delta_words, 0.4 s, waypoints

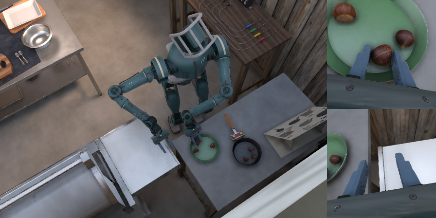R -80 1831 555, 48 58 -66, -81 1 -59, 46. L 119 1923 628, 35 68 -65, -88 0 -48, 36. Base. Camera 2849, -5 91 41, 100 6 0

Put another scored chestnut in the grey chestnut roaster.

R right 0 L right 35 up 60 near 11 tipaway 1 cw 1 close 35 B500500500
